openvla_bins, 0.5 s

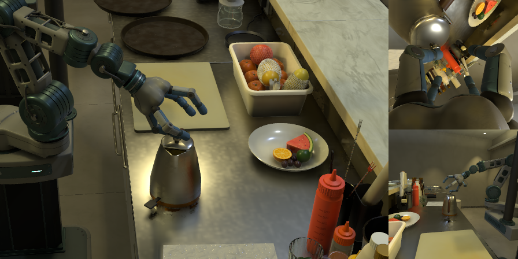R -18 -17 1681, 76 59 27, 64 -59 -49, 80, tips 0 -44 156, 57 0 157, 0 56 157, -56 0 157. Camera 1169, 5 -83 -56

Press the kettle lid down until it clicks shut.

128 128 128 128 128 128 195 128 118 126 128 128 128 128 128 128 128 128 128
